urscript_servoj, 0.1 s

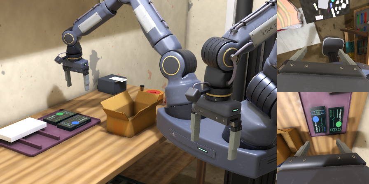R joints 67 25 8 85 -24 56 -69, 243 -641 169, -11 -3 -99, 35 -94 -1, 91. L joints -1 5 -1 116 -23 61 11, 360 262 276, 0 0 -100, 0 -100 0, 110. Torso joints 585. Base. Camera 1030 858 691, -57 -76 -31, -81 59 2
servoj([1.1776, 0.4446, 0.1407, 1.4753, -0.4211, 0.9804, -1.2003]) # right
rq_move(43) # right
servoj([-0.0144, 0.0946, -0.0224, 2.0190, -0.3997, 1.0616, 0.1951]) # left
rq_move(0) # left
set_torso([0.585])
set_base([0.000, 0.000, 0.0000])

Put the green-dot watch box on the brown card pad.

servoj([1.1735, 0.5648, 0.1775, 1.2695, -0.3745, 1.0407, -1.2376]) # right
servoj([-0.0154, 0.0944, -0.0219, 2.0181, -0.4004, 1.0635, 0.1964]) # left
set_base([0.000, 0.000, 0.0002])
